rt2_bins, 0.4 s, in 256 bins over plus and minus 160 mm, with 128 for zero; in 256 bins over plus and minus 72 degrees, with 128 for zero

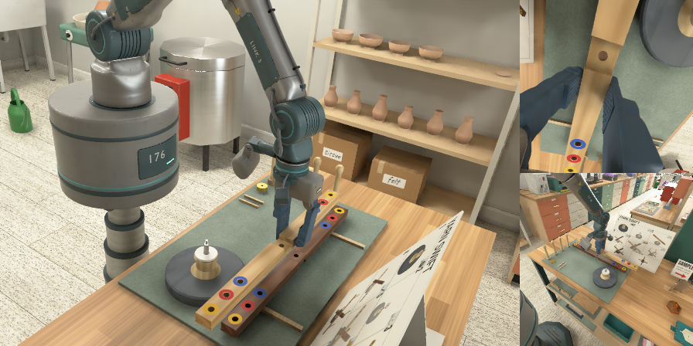R 628 -126 99, 1 0 -100, -100 0 -1, 31. Base. Camera 964 -811 654, -45 75 -48, 84 54 8

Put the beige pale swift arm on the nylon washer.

0 71 84 148 128 128 128 199 128 128 128
